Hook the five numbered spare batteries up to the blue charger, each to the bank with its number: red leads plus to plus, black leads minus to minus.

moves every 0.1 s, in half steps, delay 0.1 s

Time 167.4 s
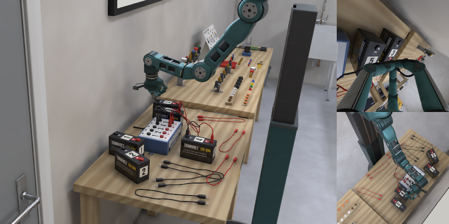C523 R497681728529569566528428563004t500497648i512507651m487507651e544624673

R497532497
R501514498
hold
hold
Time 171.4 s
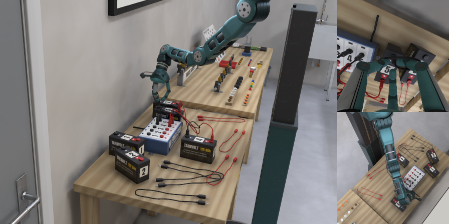C523 R498685730500600500544500590019t500482653i515509653m484509653e548615697

R500514504500500500500t500505500i495497500m505497500
R499514502t500505500i495497500m505497500
R500514500t500505500i499499500m501499500
R501512498t500505500i500500499m501499499
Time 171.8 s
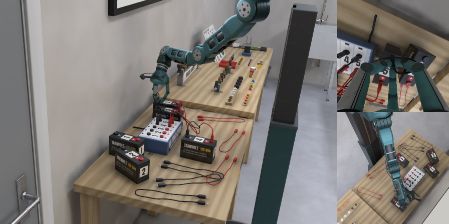C523 R498687731500600500544500590011t500488653i513507654m487508654e548614698

R501512498t500502499i494497497m506496497
R500514500t500505497i489494495m511494495
R500516500t500508495i486492493m515491492
R501518498i486492493
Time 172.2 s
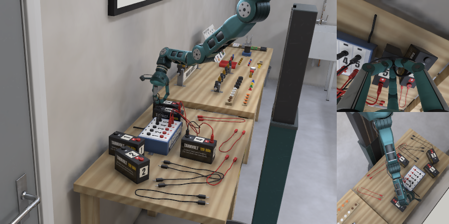C523 R498688731500600500544500590009t500490652i512507653m487507653e547613699

R501522498
R501526498
R501526498
R502524501
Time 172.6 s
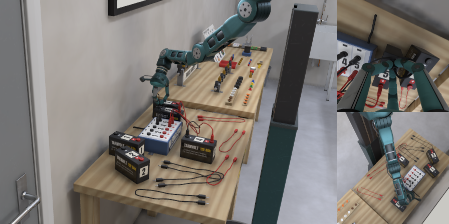C523 R498690730500600500544500590007t500492651i512507653m488507653e546612699

R502520501
hold
hold
R499502502t500504498i488493494m513493494
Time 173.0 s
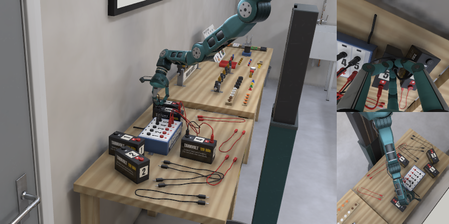C523 R498691730500600501544500590007t500492651i512507653m488507653e546612699

R501502503t500498500i495497497m506497497
R501504503t500491501i502501499m498501499
Rt500489502i505503500m496503500
Rt500490502i506503500m495503500
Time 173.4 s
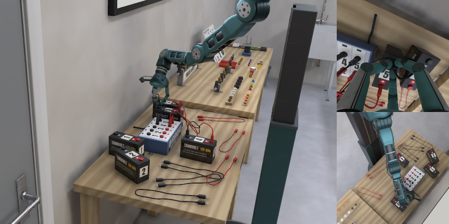C523 R498691730500600500544500590015t500485652i513508652m486508653e547613699

R502498501t500495501i505503500m496502500
R500488500i504503500m498501499
R500478500
R500472500m501500500
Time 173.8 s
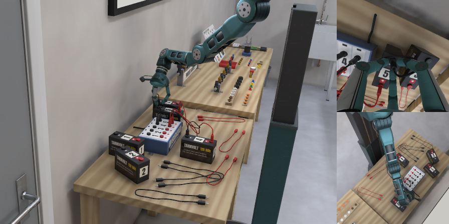C523 R498688731500600500544500590024t500480653i518510652m482510652e548614698

R502472501
R502480501
hold
hold
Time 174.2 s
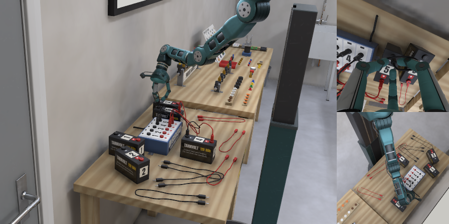C523 R498684730500600500544500590024t500480653i518510652m483510653e549615697

Ri501501501
Rt500503500i500500501m502499500
R499500502t500505500i497498501m504497500
Rt500505500i496498500
R499500502t500506500i495497500m505497500
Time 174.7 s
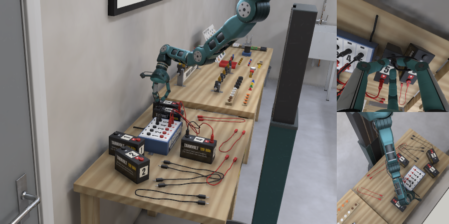C523 R498685731500600500544500590018t500483653i516509653m485509653e548615697

Rt500505500i495497500m505497500
Rt500505500i495497500m505497500
R500500500t500506500i495497500m505497500
Rt500505500i495497500m505497500
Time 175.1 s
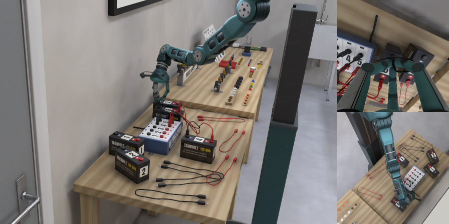C523 R498685731500600500544500590006t500489653i511506653m490506653e548615698

R500504500t500506500i495497500m505497500
R500510500t500506499i494497499m506497499
R500518500t500507499i493496499m502499499
R501524498t500505498i494496497m507496497
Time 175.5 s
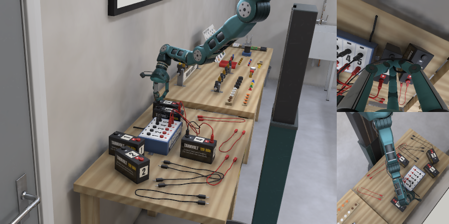C523 R498684731500600500544500590001t500493654i508505654m492505654e548614698

R499526497t500509495i489494493m511493494
R499530497t500509495i488493493m512493494
R499530497t500510495i487493492m513492493
R500532496t500511495i486492492m514492493
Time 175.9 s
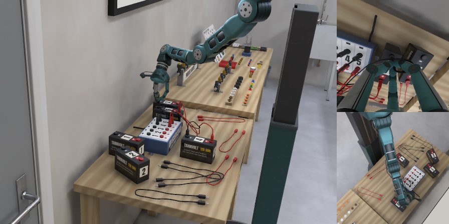C523 R498685731500600501544499590000t500494654i508505654m492505653e547613699

Rt500512494i485491491m515491492
R498532495m516491492
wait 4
R499534493
R501534494
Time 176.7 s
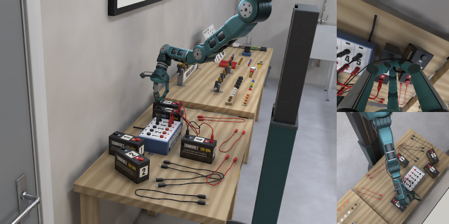C523 R498685731500600501544499590000t500494654i508505654m492505653e547613698

R501536494
R502536495
hold
R504536495
hold
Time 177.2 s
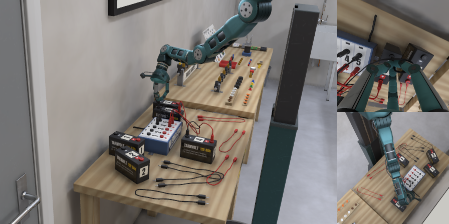C523 R498685731500600502544499590000t500494654i508505654m492505653e547613698

hold
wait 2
R502538496
R504538495
hold
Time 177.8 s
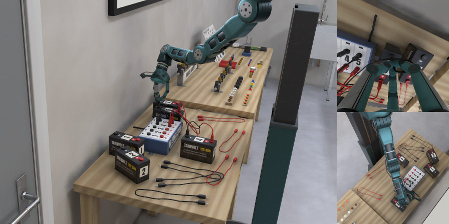C523 R498685731499600501544499590000t500494654i508505654m492505653e547613698

hold
R503534497i484491491
R505532498
R506534496
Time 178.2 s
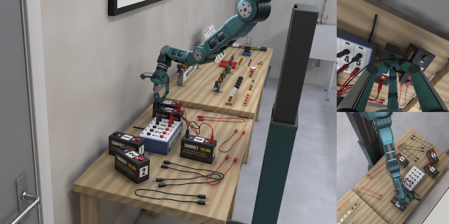C523 R498686731500600501544499590000t500494654i508505654m492504653e548614698

hold
R505536498
hold
hold
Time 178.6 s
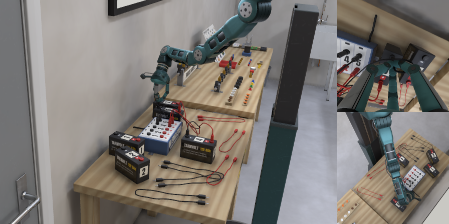C523 R498686731499600501544499590000t500494654i508505655m492504653e548614698

R497506503i485491490
R497506501500500500500t500505496i491495493m509495494
Rt500494498i502501496m498501497
R502504501t500486499i511506499m490506499
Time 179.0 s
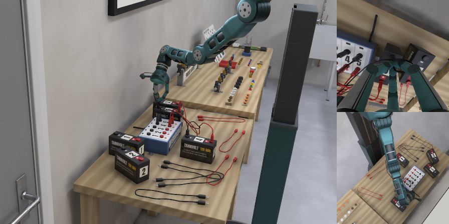C523 R498686731500600501544499590000t500494653i507504653m492504653e548615697

R502496501t500485500i512507500m489507500
R501486503i512507501m489506501
R501468503t500496500i509505501m495503501
R499450502i507504500m499501500
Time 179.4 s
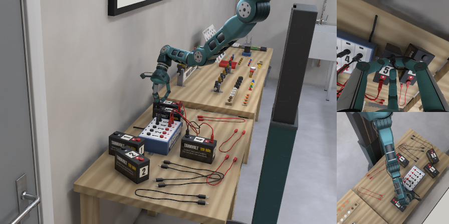C523 R498685731499600501544499590023t500479653i516509652m483510652e549616697

R497428501i507504501
R497414503
R501440503i503502500
R503478499i497498500
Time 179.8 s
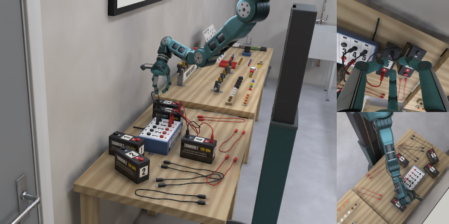C523 R498670731499600502544499590030t500479652i523513653m481511652e550616696

Ri495497500
R498502499
hold
R507500503499504502500
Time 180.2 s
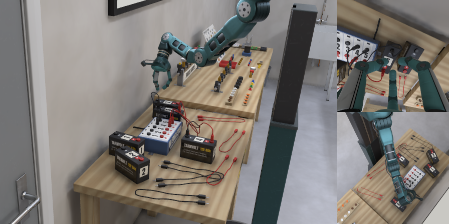C523 R498669731499600501544499590027t500479652i519511653m481511652e549616696

R528498516499514506500
R554498530499524513500
R580498546498536519500
R596498555497544523500
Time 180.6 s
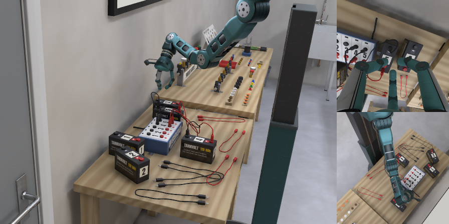C523 R505669735493600501554503584026t500479652i518511653m481511652e559621696

R603496560496546524500
R600498561496546524500
R599500563493546525500
R598502565491546525500
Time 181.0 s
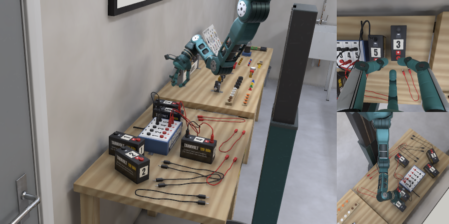C523 R523668746478598503574515565026t500479652i518511653m481511652e571626695

R597504568491546525500
R588504563492542523500
R568504549494532519500
R543502532496520514500
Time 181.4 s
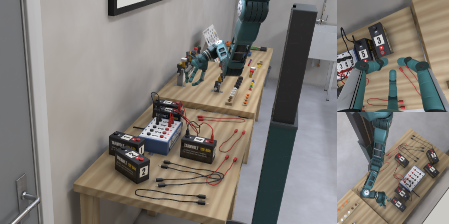C523 R544668761461592507587535534026t500479652i518511653m481511652e586626697

R520502515
R505500504500502500500
hold
hold
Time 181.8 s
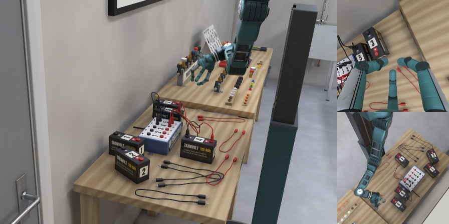C523 R548668764457590508588539528026t500479652i518511653m481511652e588625698

hold
hold
B494500500
B480500500
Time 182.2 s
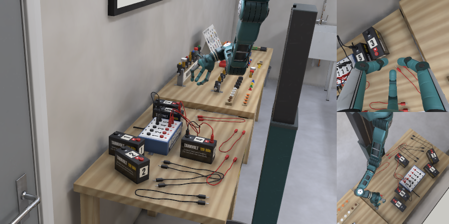C523 R548668764458590508588539529026t500479652i518511653m481511652e588625698

B464500500
B456500500
B460500500
B474500500
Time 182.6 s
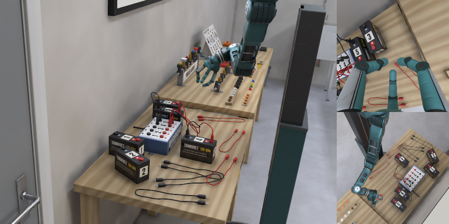C523 R561669760458590508588539529026t500479652i518511653m481511652e603625694

hold
hold
hold
hold
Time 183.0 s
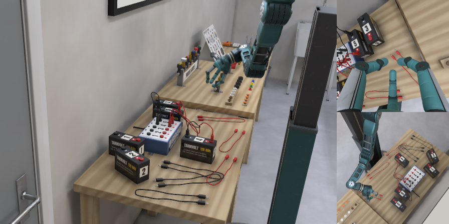C523 R566668758457590508588539529026t500479652i518511653m481511652e605626693

hold
hold
hold
hold
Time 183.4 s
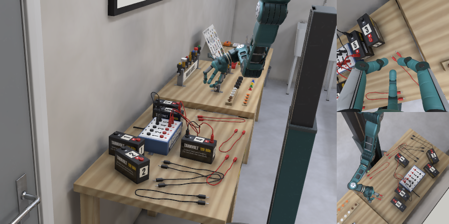C523 R566668758457590508588539529026t500479652i518511653m481511652e605625693

hold
hold
hold
R505504498
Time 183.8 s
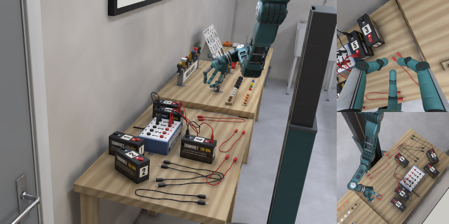C523 R565669759458590508588538529026t500479652i518511653m481511652e605626693

R504514500e500516500
R500530500e500532500
R497542501e500544500
R497550501e500544500
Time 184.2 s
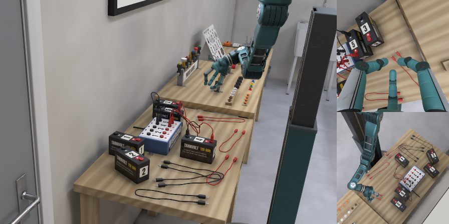C523 R566673758458590508588539529026t500479652i518511653m481511652e605631693

R500554500e500544500
R503548499e500544500
R501542498e500544500
R500542500e500544500
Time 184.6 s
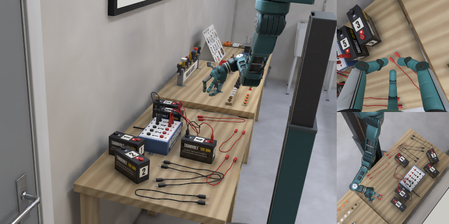C523 R566682758458590508588539529026t500479652i518511653m481511652e605638693

R497544501e500544500
R499544502e500544500
R500542500e500544500
R501544498e500544500
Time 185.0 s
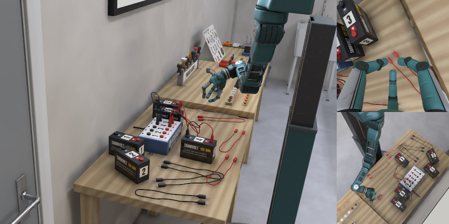C523 R566693758458590508588539529026t500479652i518511653m481511652e605649693

R501542498e500544500
R500544500e500544500
R500542500e500544500
R500542500e500544500
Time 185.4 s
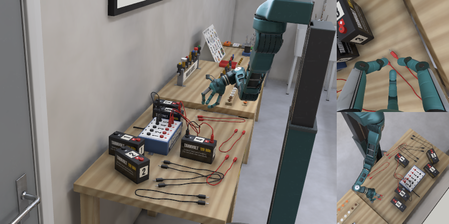C523 R566702758458590508588539529026t500479652i518511653m481511652e605658693

R500538500e500544500
R500530500e500542500
R500518500e500528500
hold
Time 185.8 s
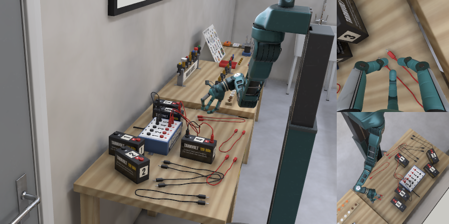C523 R566708758458590508588539529026t500479652i518511653m481511652e605665693

hold
hold
hold
R499502502493504506500
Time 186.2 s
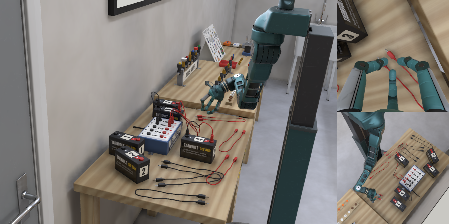C523 R566709758458590508588539529026t500479652i518511653m481511652e605666693

R499502506485510513500
R500500509477514523500
R500500509471518527500
R501500507475516522500
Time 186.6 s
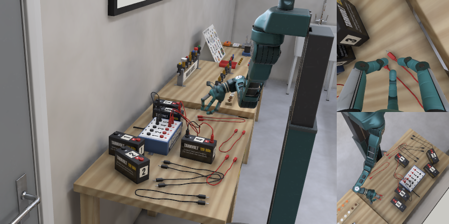C523 R565709759448585501584551517026t500479652i518511653m481511652e608663697

R499500506485510515500
R499500502492506508500
hold
R498502499500500500500
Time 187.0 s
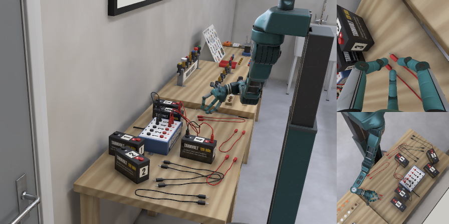C523 R565709760440580496580560506026t500479652i518511653m481511652e609662699

R500500500
R500500500
hold
R496504498
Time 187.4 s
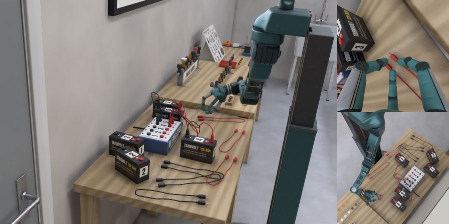C523 R565709760440580496580560506026t500479652i518511653m481511652e609662699

R484516497
R471530496500502500500
R471540496
R477542497
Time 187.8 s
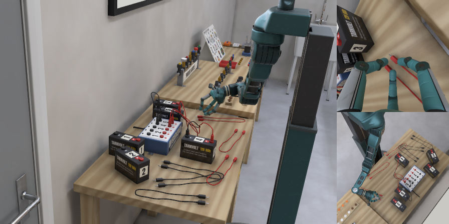C523 R561713760440580496580560505026t500479652i518511653m481511652e607662699

R489530500
R496518500
hold
Rm499501501
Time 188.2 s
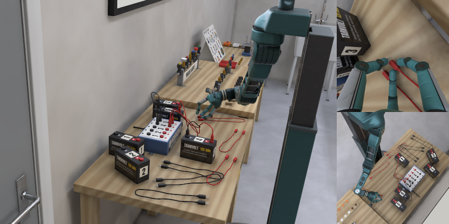C523 R559718760439580497579561505024t500479652i517510652m482510651e606661700

Ri502501501
Rm498501502
Rt500503500i500500501m500500502
Rt500505500i498499501m502499501
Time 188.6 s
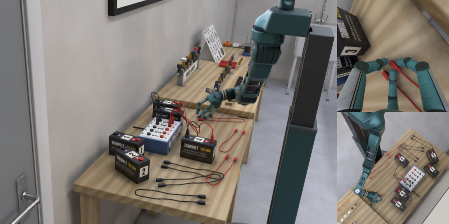C523 R559718760440580497579561505024t500479652i517510652m483510651e606661700

Rt500505500i497498501m503499501
Rt500505500i497498501m503498501
Rt500505500i497498501m503498501
R499508497t500505500i502501501m498501501
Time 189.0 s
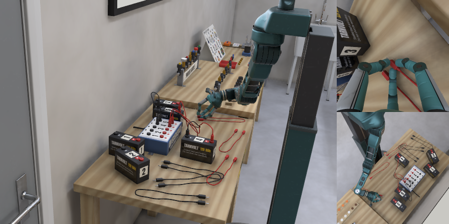C523 R559718760440580497579560505013t500486653i513508652m487508652e606661700

Rt500505500i502501500
Rt500505500
Rt500503500
Rt500504498i494497498m505497498
Rt500505497i493496497m507496497
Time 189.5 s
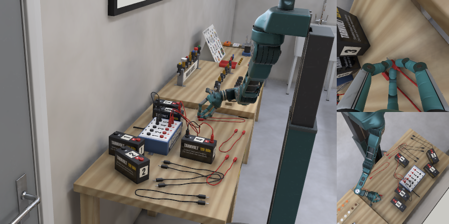C523 R559718760439579497579561505011t500490653i514508652m486508652e606661700

R499500497
R499490497t500505497
R498478499i493496497m507496497
R500470500i491495496m509496496
R500474500t500502499i490495495m510495495
